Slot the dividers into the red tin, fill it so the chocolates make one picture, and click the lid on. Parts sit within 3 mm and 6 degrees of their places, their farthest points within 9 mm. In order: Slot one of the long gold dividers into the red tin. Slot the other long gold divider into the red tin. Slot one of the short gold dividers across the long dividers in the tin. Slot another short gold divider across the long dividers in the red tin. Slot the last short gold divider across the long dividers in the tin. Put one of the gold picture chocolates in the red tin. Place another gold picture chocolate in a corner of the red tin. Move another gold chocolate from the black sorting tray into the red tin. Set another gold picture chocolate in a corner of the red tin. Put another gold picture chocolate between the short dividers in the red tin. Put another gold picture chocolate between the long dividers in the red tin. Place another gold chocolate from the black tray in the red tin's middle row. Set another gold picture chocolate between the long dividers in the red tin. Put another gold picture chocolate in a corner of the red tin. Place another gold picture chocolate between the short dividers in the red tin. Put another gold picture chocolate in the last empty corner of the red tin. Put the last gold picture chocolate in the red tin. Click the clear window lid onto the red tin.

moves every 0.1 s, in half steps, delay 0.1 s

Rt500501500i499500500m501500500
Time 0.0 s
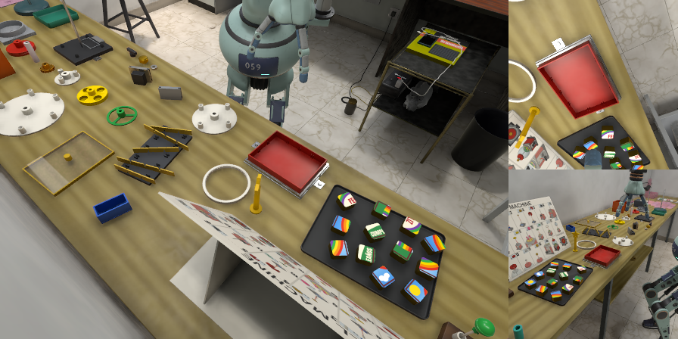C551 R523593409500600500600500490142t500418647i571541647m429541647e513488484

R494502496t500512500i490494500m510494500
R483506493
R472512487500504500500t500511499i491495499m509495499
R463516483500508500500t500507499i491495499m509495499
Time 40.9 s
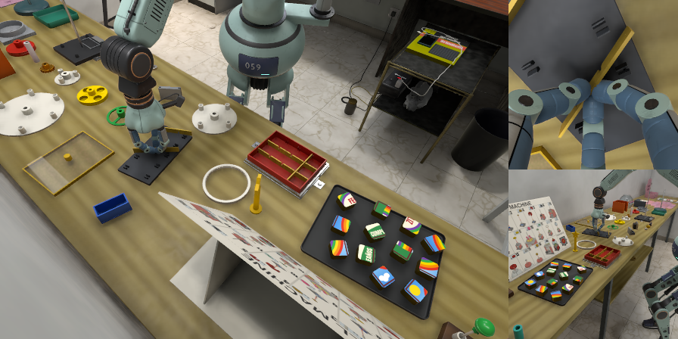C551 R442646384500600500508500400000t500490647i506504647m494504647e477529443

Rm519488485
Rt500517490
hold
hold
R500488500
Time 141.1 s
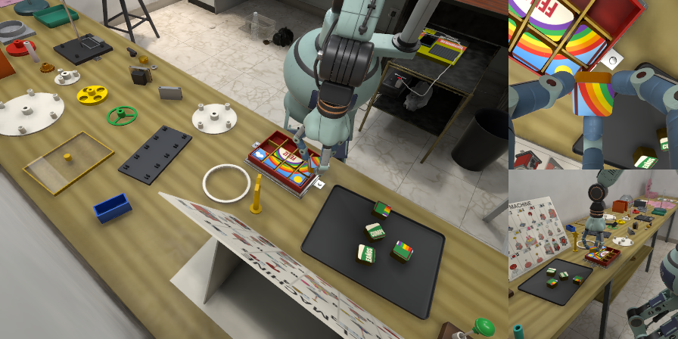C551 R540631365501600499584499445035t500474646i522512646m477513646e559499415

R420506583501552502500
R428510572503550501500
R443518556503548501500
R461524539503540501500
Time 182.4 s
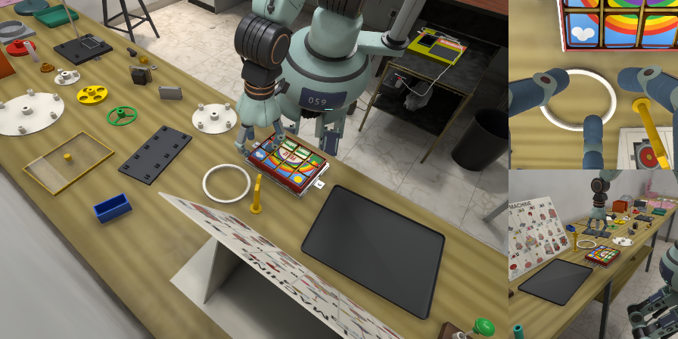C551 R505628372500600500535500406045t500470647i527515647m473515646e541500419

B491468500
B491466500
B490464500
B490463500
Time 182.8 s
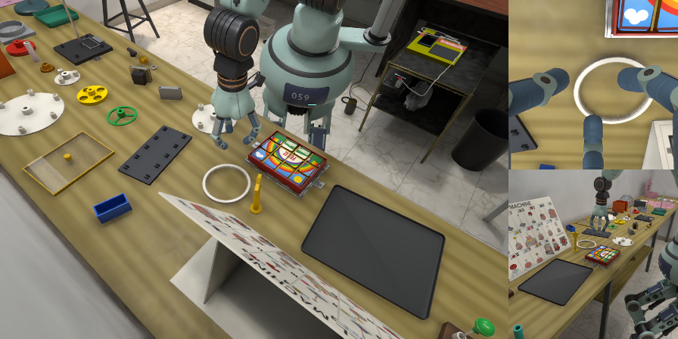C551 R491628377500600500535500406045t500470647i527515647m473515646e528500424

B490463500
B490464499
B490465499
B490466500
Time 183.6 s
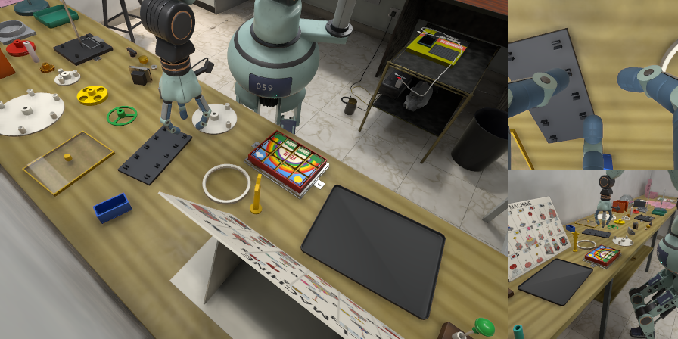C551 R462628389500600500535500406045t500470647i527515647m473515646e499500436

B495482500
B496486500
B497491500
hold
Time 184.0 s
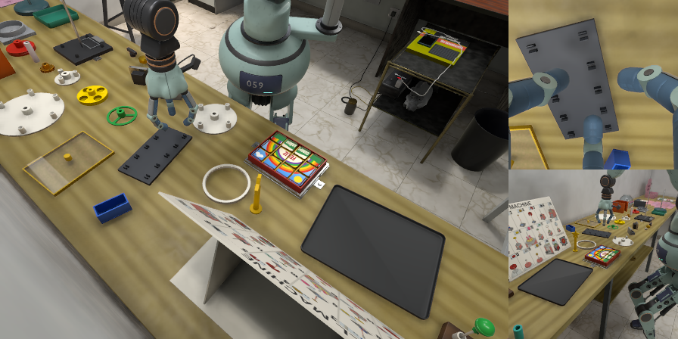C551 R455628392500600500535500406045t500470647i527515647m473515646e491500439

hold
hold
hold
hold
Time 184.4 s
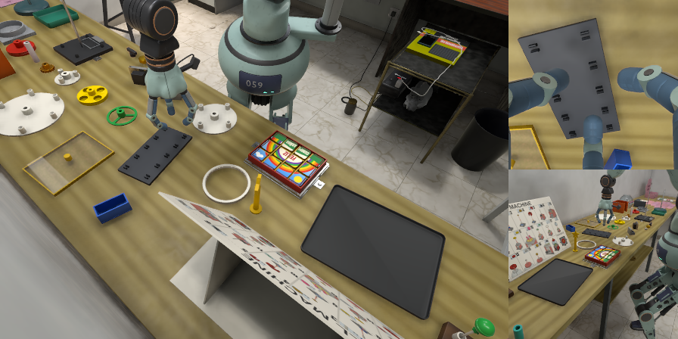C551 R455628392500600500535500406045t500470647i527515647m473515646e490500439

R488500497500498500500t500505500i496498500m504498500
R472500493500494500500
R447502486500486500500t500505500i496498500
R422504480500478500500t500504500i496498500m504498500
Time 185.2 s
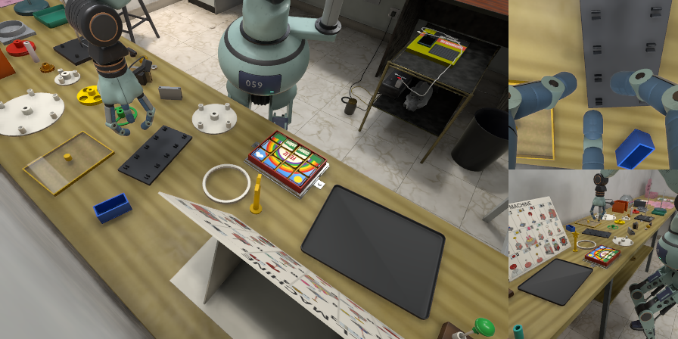C551 R428629385501600500554500416031t500477646i520512646m479512646e477509434

R380506472499476503500t500499500i501500500m499501500
R381508471498476501500t500503499i496498499m503498499
R389514472498474501500t500498501i501500501m499501501
R404518476499474503500t500502500i496498499m503498499
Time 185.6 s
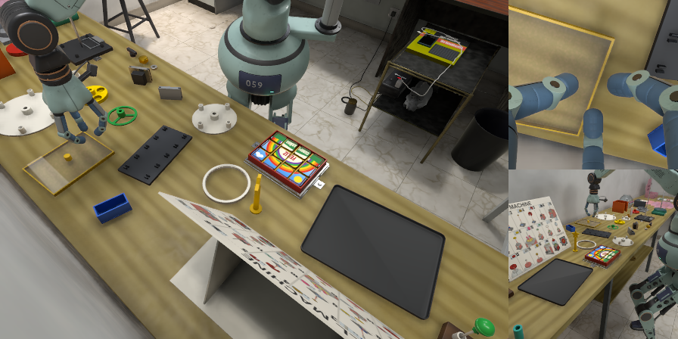C551 R402631379501600500569499428027t500478646i518510646m481511646e462525430

R425524483499476503500t500499501i502501501m499501501
R449528487499478503500
R474528493498484501500m499501501
R492522497498490501500
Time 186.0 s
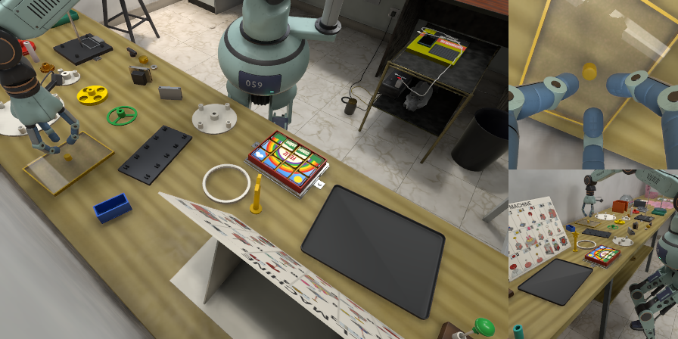C551 R388636376500600500581500441028t500478647i519511647m481511646e451541427

R499512498
hold
hold
hold
R501504502
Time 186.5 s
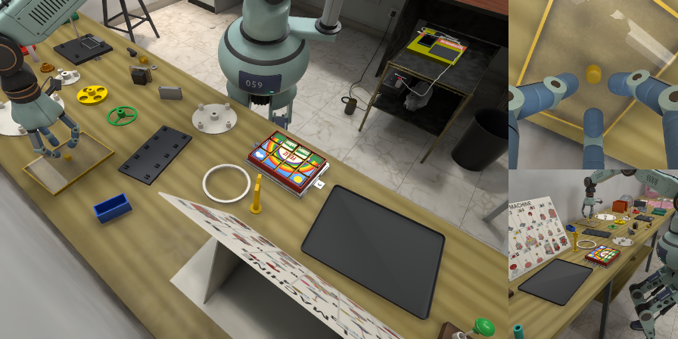C551 R387638375500600500583500444029t500478647i519511647m481511647e450544427

R501510502
R500520500
R499526498
R500528500
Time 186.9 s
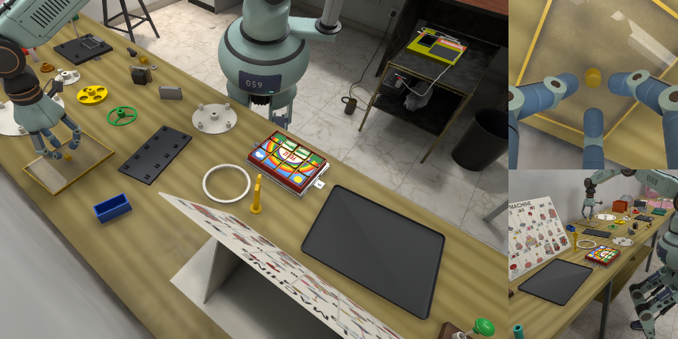C551 R388641376500600500583500444029t500478647i519511647m481511647e450545427

R500528500
R500522500
R498514501
hold
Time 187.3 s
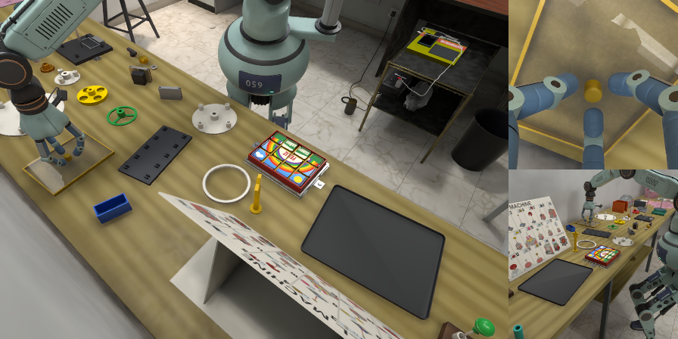C551 R387646376500600500583500444029t500478647i519511647m481511647e449548426

R500502500
Rt500505500i495497500m504497500
hold
Rt500505500m504497500
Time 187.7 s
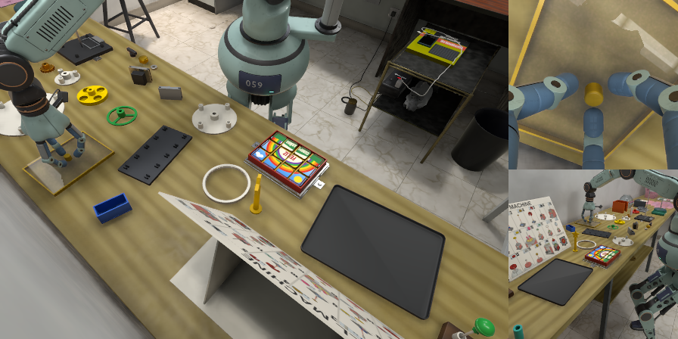C551 R387647376500600500583500443028t500478647i519511647m481511647e449549426

Rt500505500i495497500m505497500
Rt500505500i495497500m505498500
Rt500505500i495497500m505498500
Ri495497500m505497500
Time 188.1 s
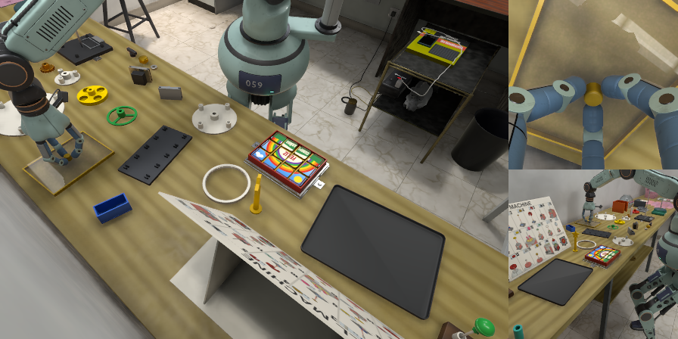C551 R387647376500600500583500443015t500485647i513508647m486508647e449548426

Rt500504498i494497497m505497497
Rt500510495i487493492m513493492
Rt500516491i480489486m520489486
Rt500516491i480488486m520488486
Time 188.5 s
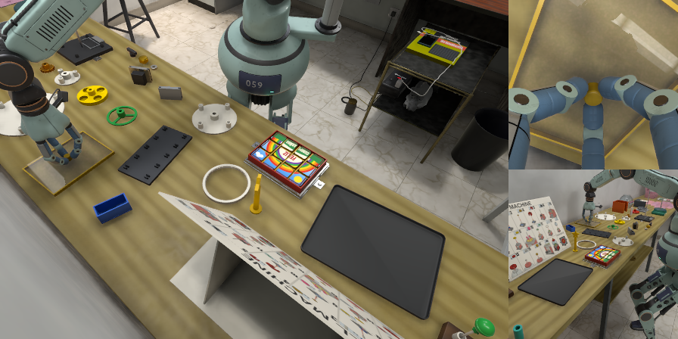C551 R387647376500600500582500443011t500487647i512507647m488507647e449548426

hold
hold
R500488500
R501472502
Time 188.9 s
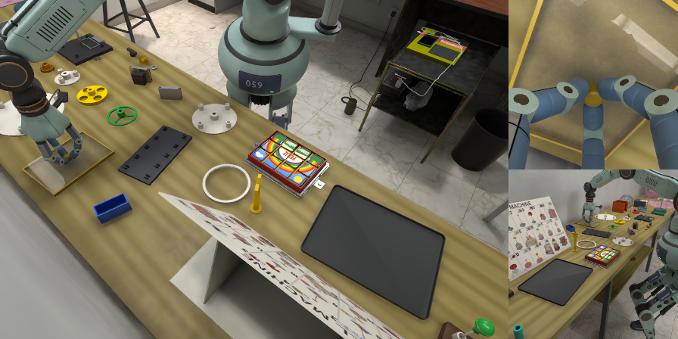C551 R387647376500600500582500443010t500488646i511506646m488506646e449549426

R508452503
R521438506500498500500
R546436513502492499500
R576444523502486499500
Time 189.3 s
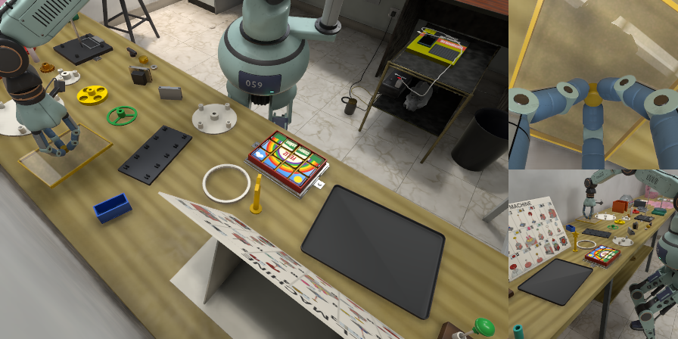C551 R389638376500600499583500444010t500488646i511506646m489506646e452541427

R599460530500478500500
R611474533500470500500
R614486534502466499500
R615494535502466499500
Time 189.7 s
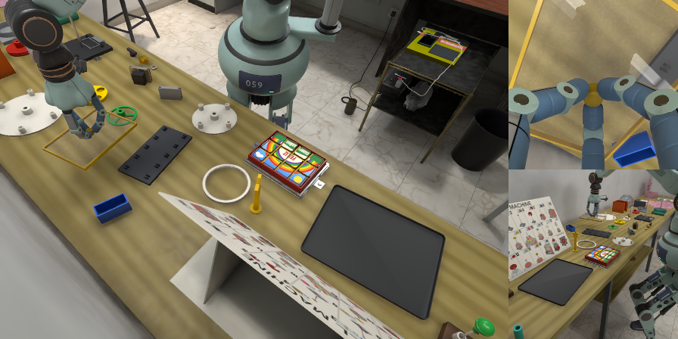C551 R409629382499600499591500458009t500488646i511506646m489506646e465520431

R617498535502466499500
R619500531502464499500
R616500524501464497500
R618500518501464497500
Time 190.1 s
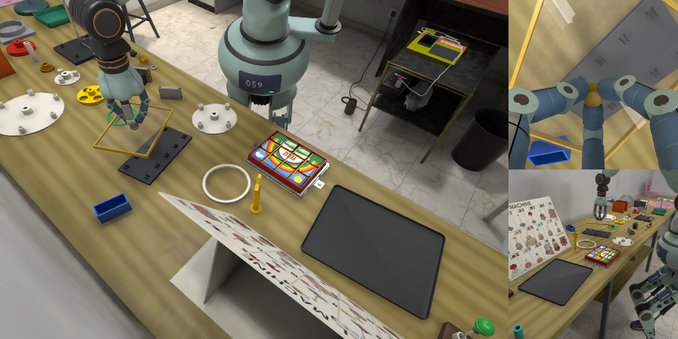C551 R435628389499600500599501483009t500488646i511506646m489506646e480507436

R619500511502464499500
R618498505502464499500
R619498498501466497500
R618500492499466498500
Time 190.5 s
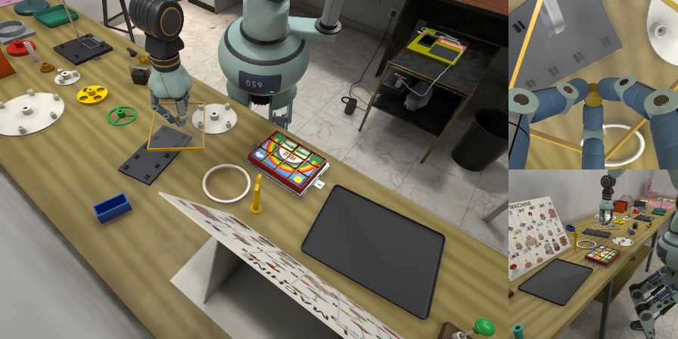C551 R461628392499600500599501511009t500488646i511506646m489506646e493499440

R617500485499464498500
R619500480501464497500
R616500473501466497500
R616500468499464498500
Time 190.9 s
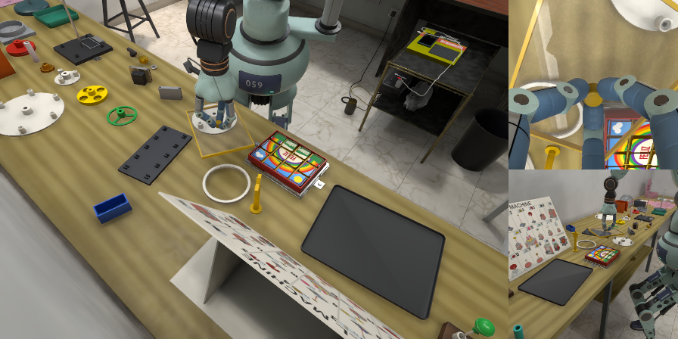C551 R487628389499600500593501537009t500488646i511506646m489506646e503497441

R615502467499464498500
R613504467501466497500i480490487
R603508470502466499500
R590512474499466498500
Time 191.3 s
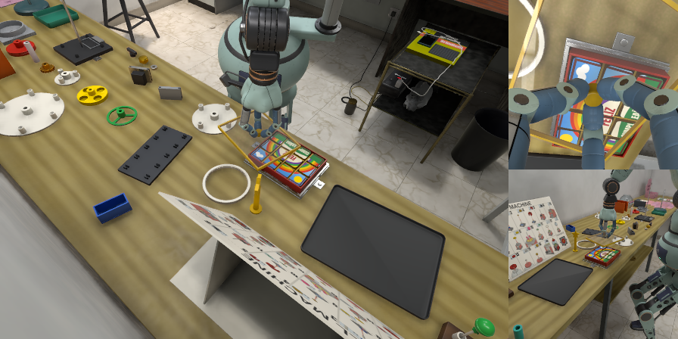C551 R512629383499600500580500560009t500488646i511506646m489507646e512498438

R570520479499472498500
R547526486499480498500
R522524491499488498500
R505520497499494498500
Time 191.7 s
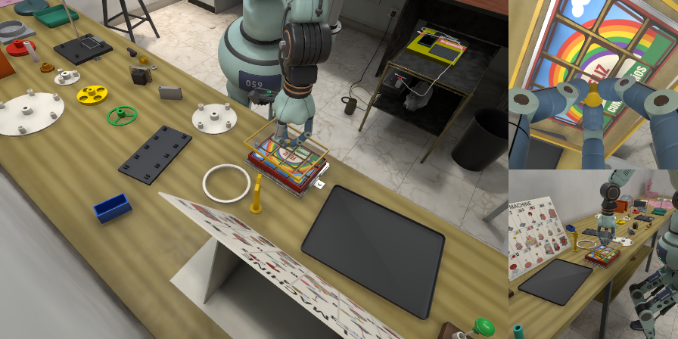C551 R528633379499600500565500576009t500488646i511506646m488507646e518502432

R500512500
hold
hold
hold
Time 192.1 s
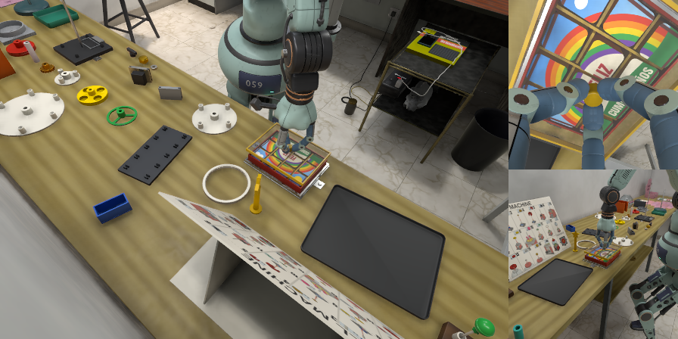C551 R529636378500600500563500578009t500488646i511506646m488507646e518503430

R502500499
R502502499503502501500
R502506499
R499510498
R499512498
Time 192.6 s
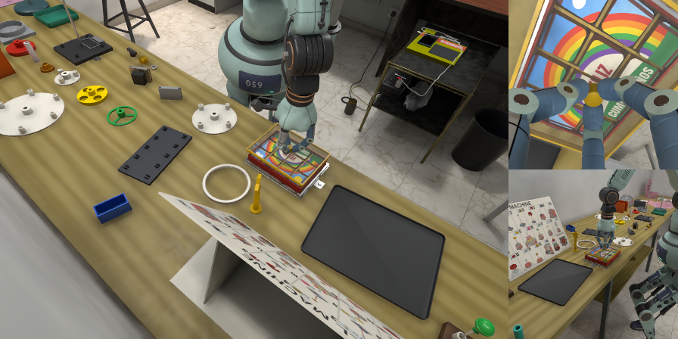C551 R529637378500600501564499577009t500488646i511506646m488507646e519504429

R500510500
R500508500
R500508500
R500508500
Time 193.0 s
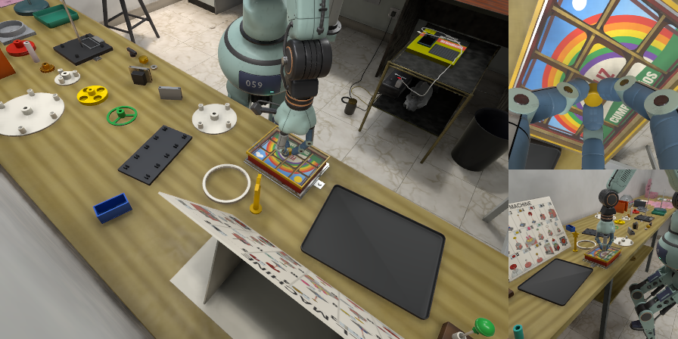C551 R529639378500600501564499577009t500488646i511506646m488507646e519505428

R500508500
R500508500
R500506500
hold
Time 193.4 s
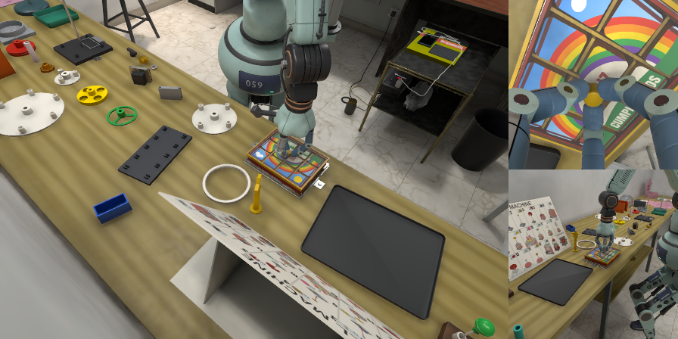C551 R529641378500600501564499577009t500488646i511506646m488507646e519506426

hold
hold
R500506500
R500512500
R500518500
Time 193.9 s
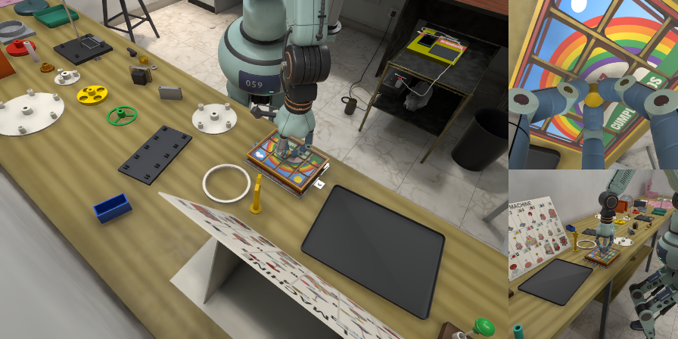C551 R529641378500600501564500577009t500488646i511506646m489507646e519507426

R500524500500500500500
R500526500
R501530502
hold
hold
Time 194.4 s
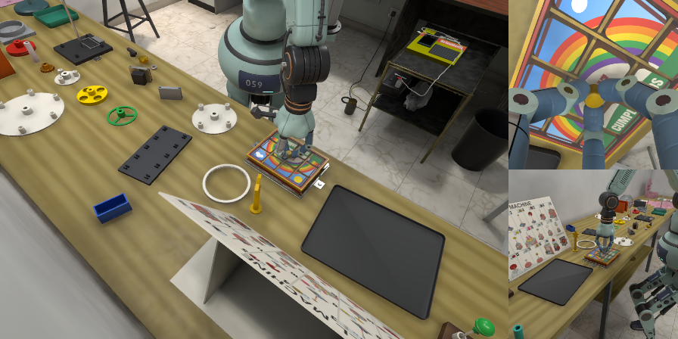C551 R529642378500600500564500577009t500488645i511507646m488507646e519507426

R501524502
R501518502
R501510502
R501502502
R500498500
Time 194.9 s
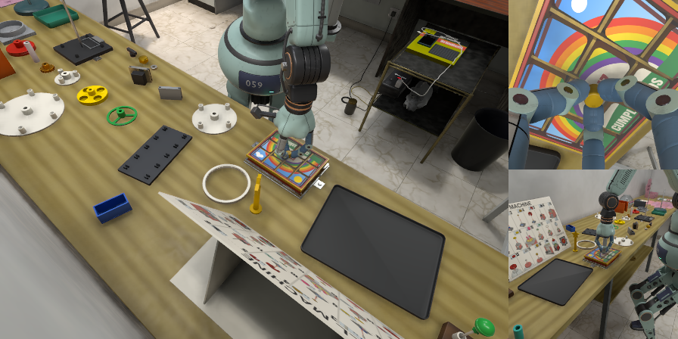C551 R529642378500600500564500577009t500488646i511507646m488507646e519507426

R500494500
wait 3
R500498500
R500500500t500511494i485491491m515491491
Rt500504498i495497497m505497497
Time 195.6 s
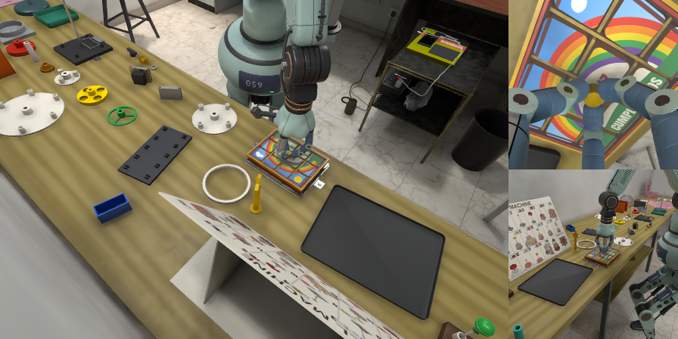C551 R529642378500600501564500577010t500488646i511506646m488507646e519507426

Rt500499500i501501500m499500500
Rt500497500i503502500m497502500
Rt500495500i504502500m496502500
Rt500491500i507504500m493504500
Rt500493500m495503500
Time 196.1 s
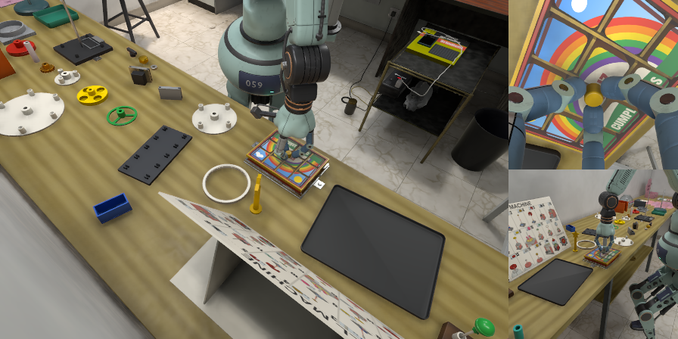C551 R529641378500600501564500577018t500483646i514508646m485509646e519507426

hold
Rt500495500i506503500m495503500
R501492502t500484500i514508500m486508500
R501482502
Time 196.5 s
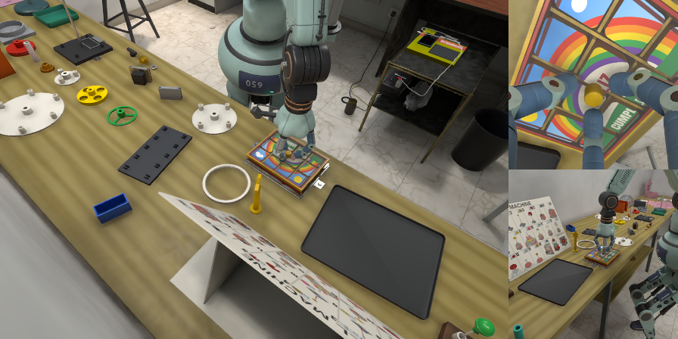C551 R529641378500600501564500577033t500476646i521512646m479512646e519507426

R500462500t500489500i510506500
R500446500
R500438500
R500436500
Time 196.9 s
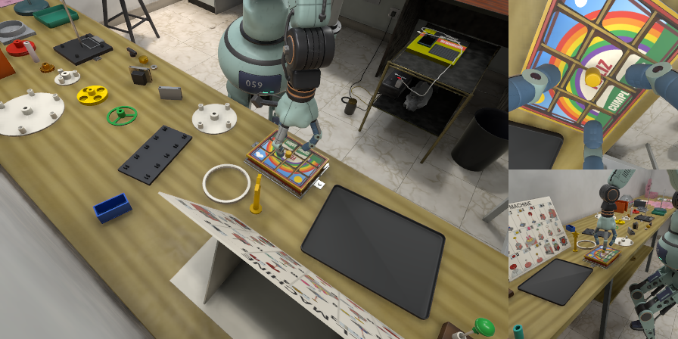C551 R529632378500600500564500577060t500462646i533519647m467519646e518502431

R500436500500500500500
R500442500
R500458500
R500474500
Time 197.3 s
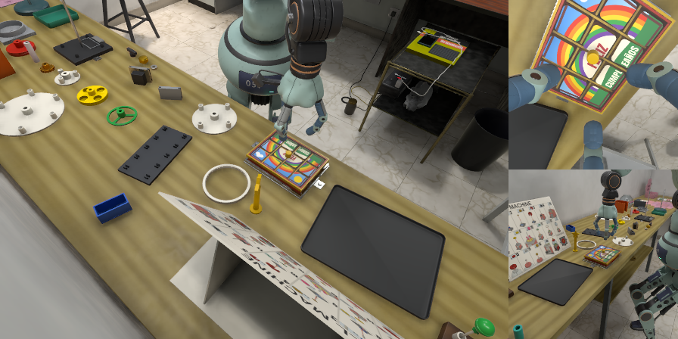C551 R529619378500600500564500577060t500462646i533519647m467519646e517496440

R500488500
hold
hold
hold
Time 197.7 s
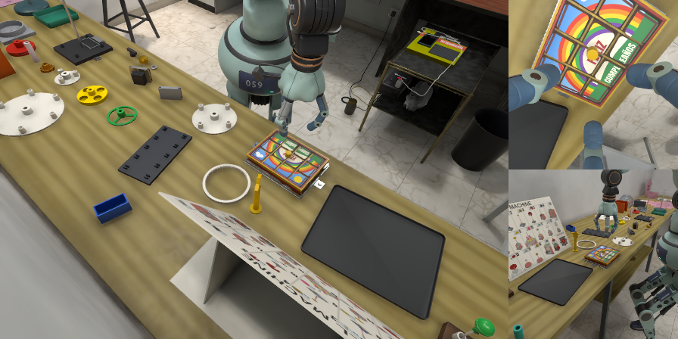C551 R529616378500600500564500577060t500462646i533519647m467519646e517495442

hold
hold
hold
hold
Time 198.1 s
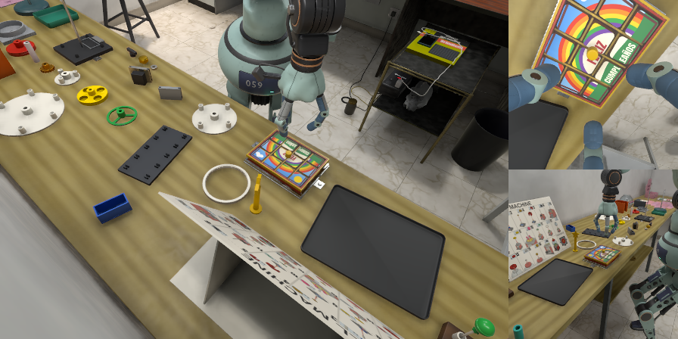C551 R529617378500600500564500577060t500462646i533519647m467519646e517495442

hold
hold
hold
hold
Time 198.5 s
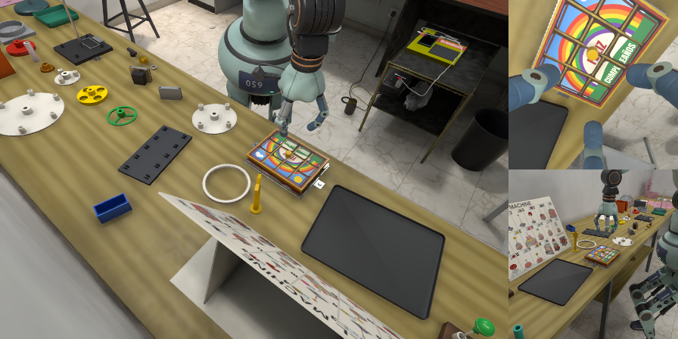C551 R529617378500600500564500577060t500462646i533519647m467519646e517495442

done
